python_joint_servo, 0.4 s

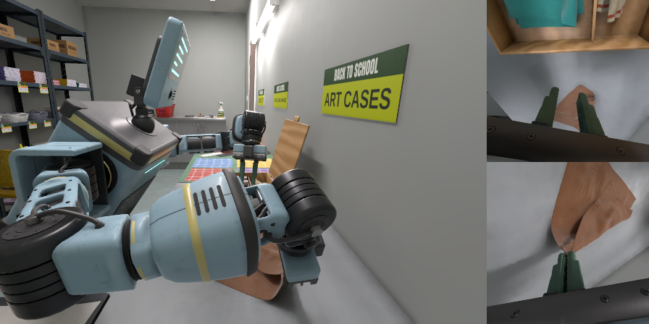R joints 126 63 -80 80 117 -87 11, 575 -372 89, 6 51 -86, -15 86 50, 2. L joints 124 25 -67 100 101 -94 -23, 487 29 135, -7 -35 -93, 98 -19 0, 29. Torso joints 272. Base. Camera 495 -791 398, -3 97 -23, 100 3 2
right.servo_j([2.200, 1.101, -1.405, 1.391, 2.035, -1.519, 0.188])
right.gripper.move(0.002)
left.servo_j([2.158, 0.435, -1.162, 1.745, 1.769, -1.635, -0.408])
left.gripper.move(0.029)
torso.move(0.272)
base.move(0.000, 0.000, 0.000)

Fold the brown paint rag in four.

right.servo_j([2.151, 1.081, -1.399, 1.325, 2.017, -1.456, 0.103])
right.gripper.move(0.000)
left.servo_j([2.183, 0.304, -1.240, 1.615, 1.719, -1.674, -0.532])
torso.move(0.273)
